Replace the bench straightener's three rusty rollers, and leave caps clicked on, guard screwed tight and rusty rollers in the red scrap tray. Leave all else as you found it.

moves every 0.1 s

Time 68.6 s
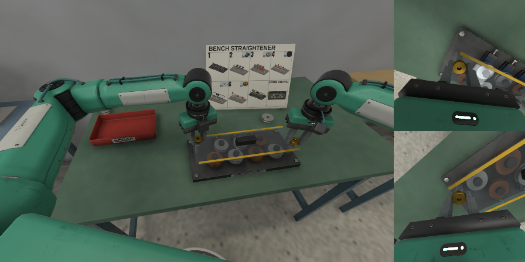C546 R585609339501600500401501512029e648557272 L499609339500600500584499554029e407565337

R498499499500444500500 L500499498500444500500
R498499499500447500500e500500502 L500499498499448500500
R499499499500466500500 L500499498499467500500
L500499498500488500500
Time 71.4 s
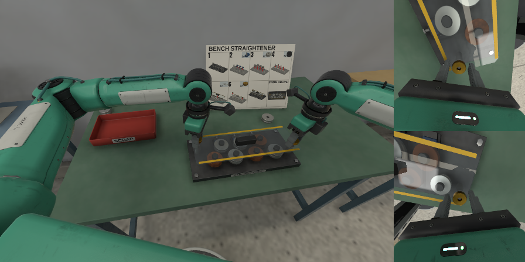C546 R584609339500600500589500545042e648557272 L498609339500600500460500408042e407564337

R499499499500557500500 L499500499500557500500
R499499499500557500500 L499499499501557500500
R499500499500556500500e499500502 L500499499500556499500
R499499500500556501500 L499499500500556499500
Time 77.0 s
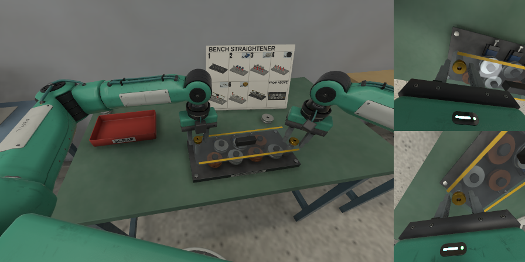C546 R584610339500600500416500555042e648558272 L498610339500600500599500512042e407566337

R499499499500557500500 L499499499500557499500e499497500
R499499499499557500500e500500502 L499499499501557500500
R499498499499556500500 L499499499501556500500
R499499499500556500500 L500499499500556500500
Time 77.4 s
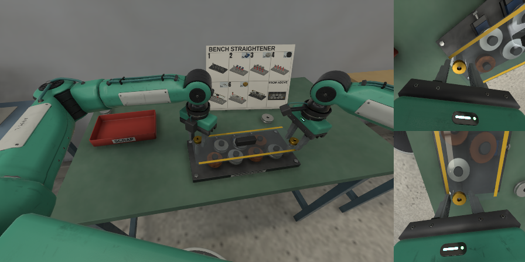C546 R584609339500600499485501599042e648557272 L499609339500600500575500434042e407565337

R499500499500556500500e500500501 L499499499500556500500
R500499499500556500500 L499499499500556499500
R500498499500557500500 L499499499500557499500e500497500
R499499499500556500500e498499502 L499499499500557500500
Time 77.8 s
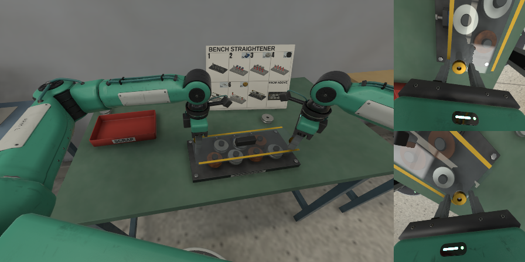C546 R584610339500600500563500578042e648558272 L499609339501600500501500400042e407564337

R499499500500557500500 L500499499500557500500
R499499500499557500500 L500499499500557500500
R499499499499556500500e499500502 L499499499501556499500
R499499499500556500500 L499499499501556499500
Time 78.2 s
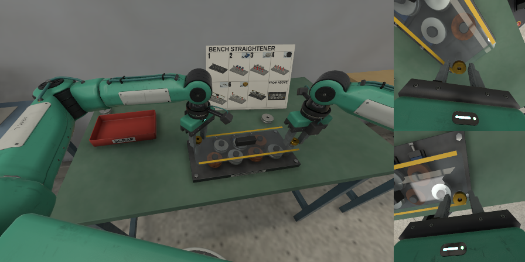C546 R584610339501600499600500505042e648557272 L499609339500600500426500433042e407564337

R499499499500556500500 L499499499500556500500e499499500
R500499499500557500500 L500499499500557500500
R500499499500557500500 L500499499500556499500
R499500498500557500500e499500500 L499500499500557499500e499500500
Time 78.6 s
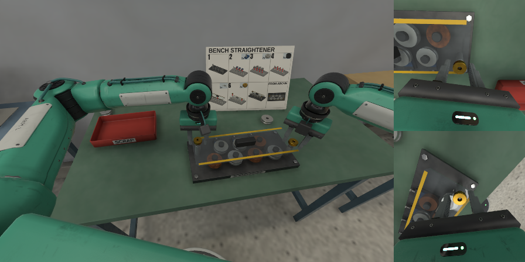C546 R584611339501600499578499437042e648558272 L499611339500600500400500499042e407565337

R499499499500556500500 L499499500500556499500
R499498499500557500500 L499499499501557500500
R499499499500552500500 L500499499501552500500e502497501
R500499499500533500500e499500502 L500499499500533500500
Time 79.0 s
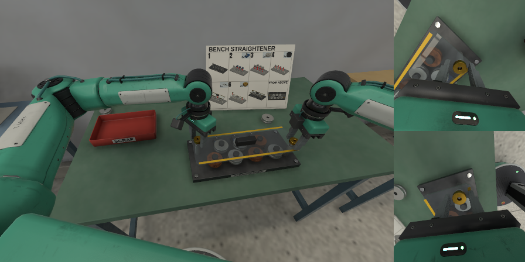C546 R584609339500600499497499400042e648557272 L499609339500600500439500579042e407562337

R500499499501512500473 L499499499500512499473
L499499499
R499500499
hold
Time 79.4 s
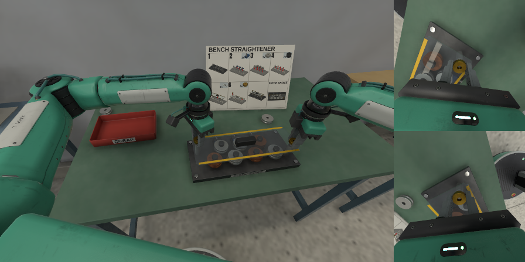C546 R584610339500600500486500401029e648557272 L499609339501600501448500585028e407562337

R499499499500496500500 L499500498499496500500
R499499499500477500500 L499500498499476500500
R499499499500456500500e499500503 L499500498500455501500
R499499499500445500500 L499500498499445501500
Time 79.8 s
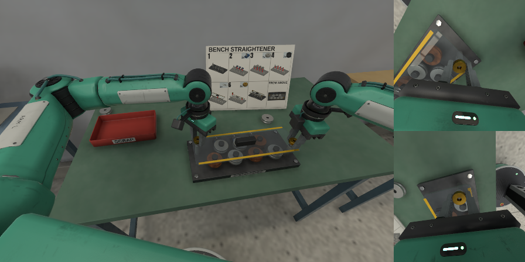C546 R584610339500600500519500402028e648557272 L499609339500600501423500563028e407562337

R499499499500444500500 L499500498499444500500
R499499499500443500500e499500503 L499500498500443500500
R499499500501443500500 L500500498500442500500
R499499500501444500500 L500500497499443500500
